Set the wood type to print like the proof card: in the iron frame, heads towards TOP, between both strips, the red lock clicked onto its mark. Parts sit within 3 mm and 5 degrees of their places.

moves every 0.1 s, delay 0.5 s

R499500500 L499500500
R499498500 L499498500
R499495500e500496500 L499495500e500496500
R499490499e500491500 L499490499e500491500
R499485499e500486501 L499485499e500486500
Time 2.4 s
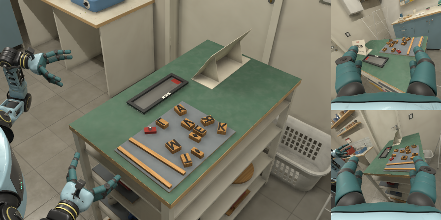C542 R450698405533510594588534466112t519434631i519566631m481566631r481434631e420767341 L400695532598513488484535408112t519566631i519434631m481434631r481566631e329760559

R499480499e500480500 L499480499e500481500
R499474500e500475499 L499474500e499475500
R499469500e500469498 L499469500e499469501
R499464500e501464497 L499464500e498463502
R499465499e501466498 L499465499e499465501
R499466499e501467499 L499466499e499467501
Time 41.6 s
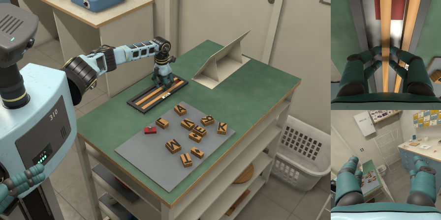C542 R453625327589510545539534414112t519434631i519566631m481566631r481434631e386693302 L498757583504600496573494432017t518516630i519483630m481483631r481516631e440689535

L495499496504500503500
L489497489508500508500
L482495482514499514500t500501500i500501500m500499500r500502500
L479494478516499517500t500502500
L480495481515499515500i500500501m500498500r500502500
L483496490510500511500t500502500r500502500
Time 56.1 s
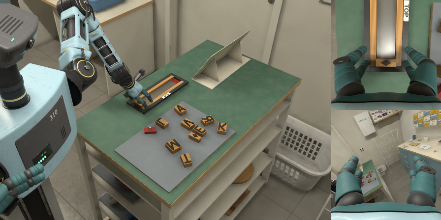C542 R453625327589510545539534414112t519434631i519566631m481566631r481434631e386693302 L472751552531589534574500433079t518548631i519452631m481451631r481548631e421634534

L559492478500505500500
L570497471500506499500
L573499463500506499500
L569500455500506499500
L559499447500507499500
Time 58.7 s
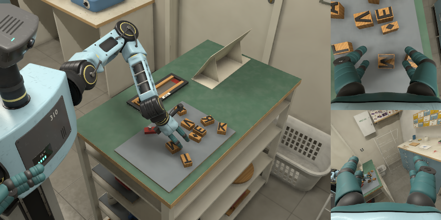C542 R453625326589510545539534414112t519434631i519566631m481566631r481434631e386693302 L511744486539588527556500417080t518548631i519452631m481452631r481548631e461662534

Lt500496499i500506499m500505499r500495499
L498505500t500488497i500518496m500519496r500481496
Lt500496499i500506499m500507499r500493499
Lt500502501i500498501m500501500r500499500
Li500492502m500500501
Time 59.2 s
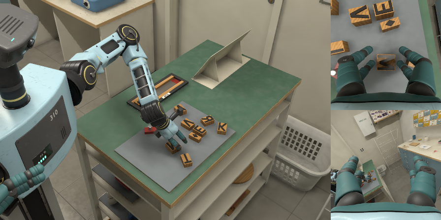C542 R453625326589510545539534414112t519434631i519566631m481566631r481434631e386693302 L511749486539588526556500417053t518535631i519465631m481467631r481534631e462666534

Lm500501500
Lm500501500r500498500
Lr500497500
L499497501
L499493501m500502500
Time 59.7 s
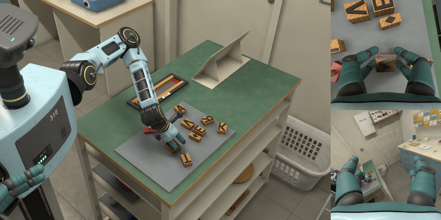C542 R453625326589510545539534414112t519434631i519566631m481566631r481434631e386693302 L511752485539588526556500417035t518527630i519476630m481469631r481532631e463668533

L499483501r500497500
L499474501m500503499r500496500
L497468506
L494468512499499500500m500504499
L488475526499497499500
L482484540498496499500r500496499
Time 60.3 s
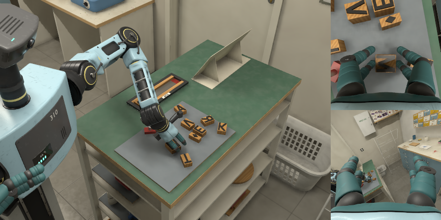C542 R453625326589510545539534414112t519434631i519566631m481566631r481434631e386693302 L511751485539588526556500417045t518531631i519470631m481468631r481532631e462668534

L474492556498495499500
L469496569497494499500m500505500
L464497579497492498500
L461498584497492498500
L460498587497491498500m500505499e446463489
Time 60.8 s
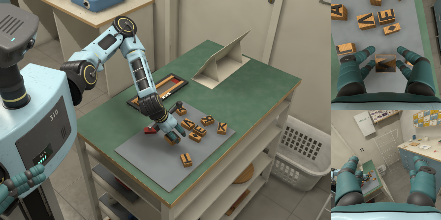C542 R453625326589510545539534414112t519434631i519566631m481566631r481434631e386693302 L510741488540588526556499417045t518531631i519470631m481468631r481531632e459656535

L459499587497492498500r500495499e439482495
L459501586497492498500m500505499e435498500
L459504582497492498500m500505499e439508502
L463508574498492498500e453514503
L469511562498493498500m500506499e467516504
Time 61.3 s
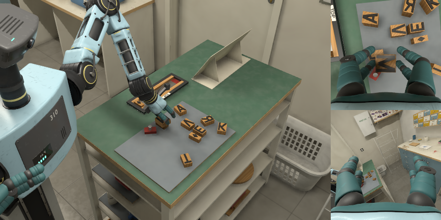C542 R453625326589510545539534414112t519434631i519566631m481566631r481434631e386693302 L499739514540588526562495422045t518531631i519470631m481468631r481531631e445629532

L477512546e480516504
L484512532e488513504
L491509519500498500500r500494499e494510504
hold
hold
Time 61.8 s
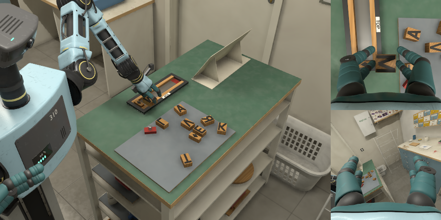C542 R453624327589510545539534415112t519434631i519566631m481566631r481434631e386693302 L484740546540588526570489429045t518531631i519470631m481469631r481531631e422627531

L499501501
Lm500507499
hold
hold
Lr500493499
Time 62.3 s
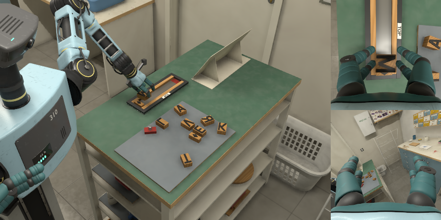C542 R453624327589510545539534414112t519434631i519566631m481566631r481434631e386693302 L478744559540588527573487432045t518531631i519470631m481469631r481531631e416632532

hold
L500500499
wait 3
L500501499m500508499
L500504499
L500509499
L501514500r500492499
L500514500
L499511501
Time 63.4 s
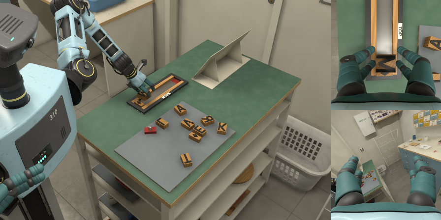C542 R453625327589510545539534414112t519434631i519566631m481566631r481434631e386693302 L478745559540588527573488433045t518531631i519470631m481469631r481531631e416632533

L498506502
L497503502500500501500
L498502501
L499502499502500503500
L501504498504500505500
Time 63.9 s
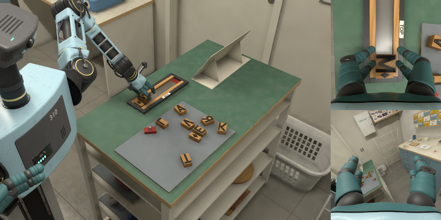C542 R453625327589510545539534414112t519434631i519566631m481566631r481434631e386693302 L478749559540588527573488433045t518531631i519470631m481469631r481531631e416636534

L502505497506500507500r500491499
L502506496506500507500
L500505496505500506500
L499503496
L498501496
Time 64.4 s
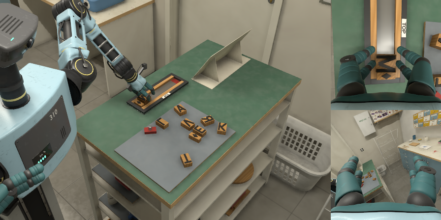C542 R453625326589510545539534414112t519434631i519566631m481566631r481434631e386693302 L478750560539588528573489433045t518531631i519470631m481469631r481531631e416638535

L498501496
Lm500509499
Lm500509498
hold
hold
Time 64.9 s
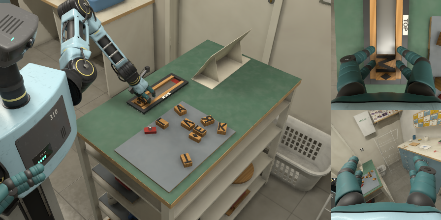C542 R453625327589510545539534414112t519434631i519566631m481566631r481434631e386693302 L478752558532589534574500432045t518531631i519470631m481469631r481531631e421638536

Lt500512500i500488500m500496500r500504500
L498500499t500517500i500482500m500488500r500513500
Lm500485500r500517500
Lm500484500r500518500
Lm500488500r500513499
Lm500494500r500505500
Lm500499500r500500499
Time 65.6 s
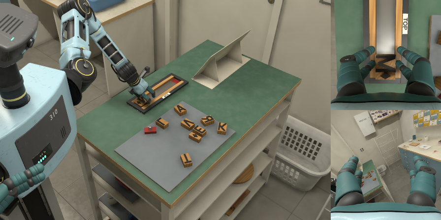C542 R453625327589510545539534414112t519434631i519566631m481566631r481434631e386693302 L478752558532589534574500432049t518533631i519468631m481468631r481531631e420638536

Lr500498500
L500498500
L500496500m500501500
L500489500
L500479500
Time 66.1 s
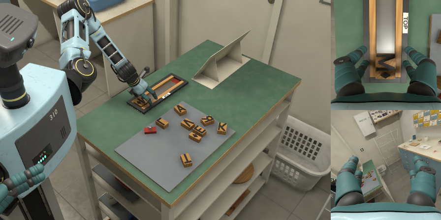C542 R453624327589510545539534414112t519434631i519566631m481566631r481434631e386693302 L478752558531589534574500432079t518548631i519452631m481451631r481549631e420638536

L502472499
L506469497501501500500
L516474493500503500500
L528482488500506500500
L542491483500508499500
L555496478500510499500
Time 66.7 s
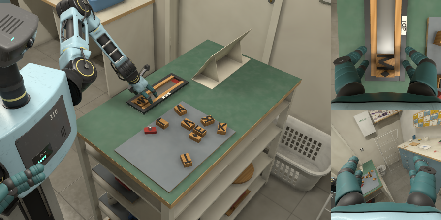C542 R453624327589510545539534414112t519434631i519566631m481566631r481434631e386693302 L478748558531589534574500432079t518548631i519452631m481451631r481548631e420636535

L565499474500512499500e542510506
L570501471500513499500e545515506
L567504472500513499500e542519506
L560506474500512499500
L548507479500509499500
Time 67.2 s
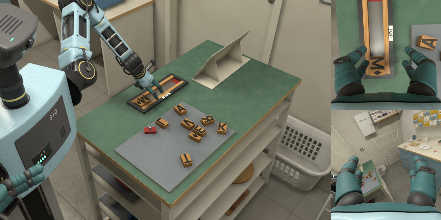C542 R453625326589510544539534414112t519434631i519566631m481566631r481434631e386693302 L487740554533589532570500428079t518548631i519452631m481451631r481548631e424628532

L534507485500507499500
L521505491
L511503495
hold
hold
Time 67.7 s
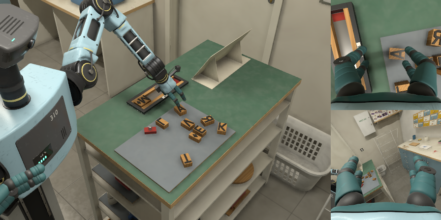C542 R453625326589510545539534414112t519434631i519566631m481566631r481434631e386693301 L512742544538589527557500418080t518548631i519452631m481451631r481548631e440634534

L500500500
hold
hold
hold
hold
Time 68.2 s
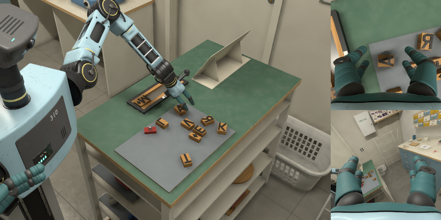C542 R453625327589510545539534414112t519434631i519566631m481566631r481434631e386693301 L520744540540588525553500415080t518548631i519452631m481451631r481548631e446639536

hold
L498499501
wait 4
L499502499t500489500i500512500m500511500r500488500
L499507499500501500500
L499515499t500489500i500512500m500511500r500488500
L499522499t500490500i500510500m500511500r500490500
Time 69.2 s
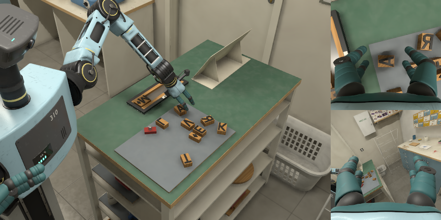C542 R453625327589510545539534414112t519434631i519566631m481566631r481434631e386693301 L520744541540588525553500415080t518548631i519452631m481451631r481548631e446639536

L499522500t500493499i500511499m500511499r500489499
L499518499t500496500i500504500m500504500r500496500
L500510500t500494499i500508499m500508499r500492499
Lt500499500i500499500m500501500r500500501
Li500499500r500499500
hold
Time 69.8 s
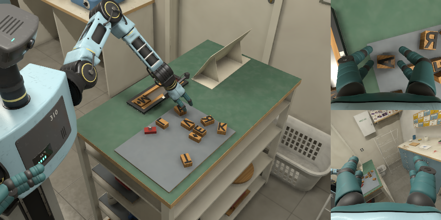C542 R453625326589510545539534414112t519434631i519566631m481566631r481434631e386693301 L520748540540588524553500415051t518533631i519466631m481465631r481534631e447642536

Lm500502500
L499500500
Lm500503500r500498500
hold
L499497500r500497500
